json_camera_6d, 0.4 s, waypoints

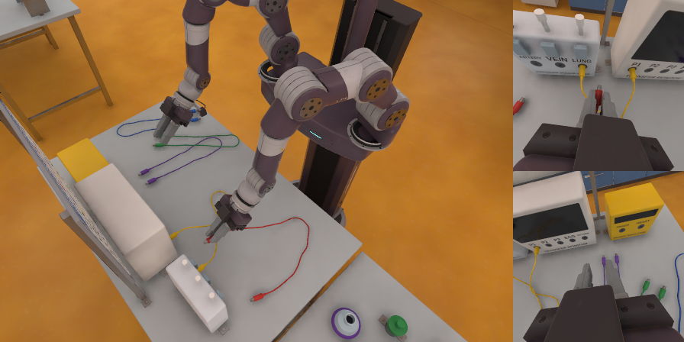R -306 -111 1041, -56 80 23, -68 -60 43, 28. L -123 185 926, -61 73 30, -57 -67 48, 13. Base. Camera 966, 2 -59 -80
{"right": {"position": [-0.306, -0.111, 1.041], "rotation": [-0.479, -0.090, -0.873, -0.675, -0.598, 0.432], "gripper": 0.028}, "left": {"position": [-0.123, 0.185, 0.926], "rotation": [-0.556, -0.122, -0.822, -0.565, -0.670, 0.481], "gripper": 0.013}, "base": [0.000, 0.000, 0.000]}

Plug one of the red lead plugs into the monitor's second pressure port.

{"right": {"position": [-0.306, -0.111, 1.042], "rotation": [-0.479, -0.090, -0.873, -0.676, -0.597, 0.432], "gripper": 0.028}, "left": {"position": [-0.210, 0.126, 0.962], "rotation": [-0.508, -0.080, -0.857, -0.647, -0.621, 0.442], "gripper": 0.000}, "base": [0.000, 0.000, 0.000]}
